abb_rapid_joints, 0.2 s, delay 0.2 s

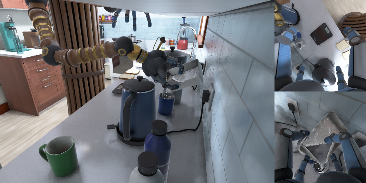R joints -2 47 -46 70 61 -50 93, 812 311 188, 29 82 -49, 69 -53 -49, 105, tips 0 -62 178, 32 0 171, 1 63 179, -62 0 179. L joints -62 100 67 147 -101 -100 -33, 442 246 402, 23 -13 -96, -60 -80 -3, 195, tips 0 110 179, 110 0 179, 0 -110 179, -110 0 179. Torso joints 471. Camera 1360 -172 434, -81 41 -43, 45 90 1
T_ROB_R: MoveAbsJ [-2.0,47.5,-45.7,70.5,60.9,-50.4,92.5], vmax, fine, tool0;
T_ROB_R: g_MoveTo 105.2;
T_ROB_R: Set_thumb [0.0,-61.7,178.0];
T_ROB_R: Set_index [31.7,0.0,170.8];
T_ROB_R: Set_middle [0.6,63.1,178.7];
T_ROB_R: Set_ring [-62.4,0.1,178.6];
T_ROB_L: MoveAbsJ [-62.0,100.4,67.0,147.2,-101.0,-100.1,-33.2], vmax, fine, tool0;
T_ROB_L: g_MoveTo 195.4;
T_ROB_L: Set_thumb [0.0,109.8,178.8];
T_ROB_L: Set_index [109.9,0.0,178.8];
T_ROB_L: Set_middle [0.0,-109.9,178.8];
T_ROB_L: Set_ring [-109.9,0.0,178.8];
Set_torso [471.0];

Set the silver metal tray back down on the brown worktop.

T_ROB_R: MoveAbsJ [-1.5,45.4,-45.1,72.7,57.9,-47.9,95.9], vmax, fine, tool0;
T_ROB_R: g_MoveTo 90.6;
T_ROB_R: Set_thumb [1.0,-38.7,172.0];
T_ROB_R: Set_index [32.2,0.0,170.7];
T_ROB_R: Set_middle [-8.2,28.1,168.6];
T_ROB_R: Set_ring [-34.4,1.0,171.6];
